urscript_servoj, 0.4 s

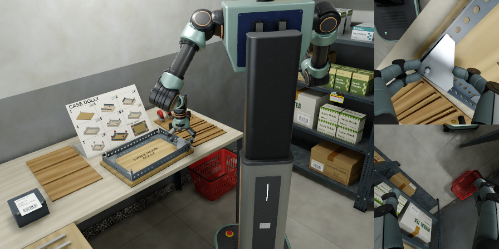R joints 20 10 89 10 -109 -90, 514 -300 221, 0 0 -100, 0 100 0, 126, tips 0 -75 146, 12 74 147, -12 74 147. L joints -40 30 111 25 -69 -86, 201 357 61, 0 -1 -100, 12 99 0, 49, tips 0 34 132, 12 -32 132, -12 -32 131. Torso joints 917. Base. Camera -1214 288 895, 89 2 -46, 0 -100 -6
servoj([0.3463, 0.1785, 1.5601, 0.1782, -1.9071, -1.5727]) # right
rq_move(0) # right
set_thumb([0.000, -0.075, 0.146]) # right
set_index([0.012, 0.074, 0.147]) # right
set_middle([-0.012, 0.074, 0.147]) # right
servoj([-0.6896, 0.5305, 1.9315, 0.4360, -1.1977, -1.5041]) # left
rq_move(155) # left
set_thumb([0.000, 0.034, 0.132]) # left
set_index([0.012, -0.032, 0.132]) # left
set_middle([-0.012, -0.032, 0.131]) # left
set_torso([0.917])
set_base([0.000, 0.000, 0.0000])

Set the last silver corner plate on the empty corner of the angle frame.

servoj([-0.6948, 0.5194, 1.9440, 0.4200, -1.2069, -1.3995]) # left
rq_move(149) # left
set_thumb([0.000, 0.037, 0.135]) # left
set_index([0.012, -0.035, 0.135]) # left
set_middle([-0.012, -0.035, 0.135]) # left
set_base([0.000, 0.000, -0.0001])
